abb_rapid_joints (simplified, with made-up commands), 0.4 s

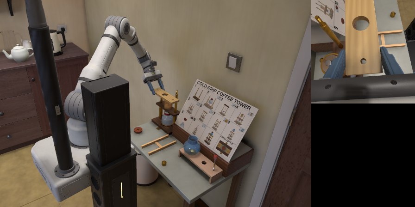R joints 64 45 91 -38 76 -38, 165 -519 271, -70 7 -71, 10 100 0, 58. Torso joints 537. Base. Camera -801 364 929, 65 -58 -49, -66 -76 3
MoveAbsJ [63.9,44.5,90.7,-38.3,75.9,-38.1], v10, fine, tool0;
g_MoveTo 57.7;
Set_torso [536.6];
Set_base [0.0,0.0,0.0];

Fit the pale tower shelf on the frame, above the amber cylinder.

MoveAbsJ [63.2,50.0,71.0,-36.9,87.7,-46.4], v300, fine, tool0;
g_MoveTo 51.8;
